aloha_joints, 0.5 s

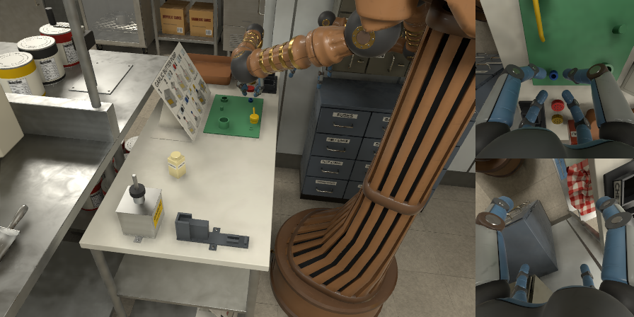R joints -73 -48 77 122 47 -97 58, 459 -489 98, 10 1 -100, 73 -68 7, 195, tips 0 -110 179, 109 0 179, 0 109 179, -109 0 179. L joints -3 58 -78 68 56 -88 -40, 646 -196 75, 0 0 -100, 33 94 0, 53, tips 0 36 178, 37 0 179, 0 -36 179, -36 0 179. Torso joints 449. Base. Camera -80 1126 926, 39 -65 -65, -84 -54 4
[-0.059, 1.013, -1.363, 1.193, 0.976, -1.536, -0.706, 0.27, 0.000, 0.036, 0.178, 0.037, 0.000, 0.179, 0.000, -0.036, 0.179, -0.036, 0.000, 0.179, -1.279, -0.843, 1.348, 2.128, 0.817, -1.686, 1.019, 1.00, 0.000, -0.110, 0.179, 0.109, 0.000, 0.179, 0.000, 0.109, 0.179, -0.109, 0.000, 0.179, 0.449, 0.000, 0.000, 0.000]

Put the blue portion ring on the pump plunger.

[-0.083, 0.981, -1.367, 1.123, 0.953, -1.480, -0.735, 0.27, 0.000, 0.036, 0.178, 0.037, 0.000, 0.179, -0.001, -0.037, 0.178, -0.036, 0.000, 0.179, -1.279, -0.843, 1.348, 2.128, 0.817, -1.686, 1.020, 1.00, 0.000, -0.110, 0.179, 0.109, 0.000, 0.179, 0.000, 0.109, 0.179, -0.109, 0.000, 0.179, 0.449, 0.000, 0.000, 0.000]
